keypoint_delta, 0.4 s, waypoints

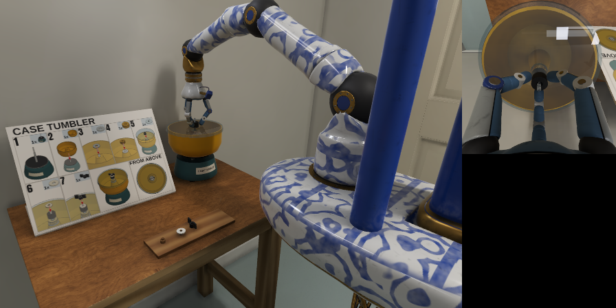R -126 302 1086, 1 100 0, -98 1 -18, 29, tips 0 -22 145, 20 12 145, -19 11 146. Base. Camera 510, 1 36 93, 100 -3 0

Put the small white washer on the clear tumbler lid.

R500494500504499503495499498t500498501i502501502m497501500 B500500500
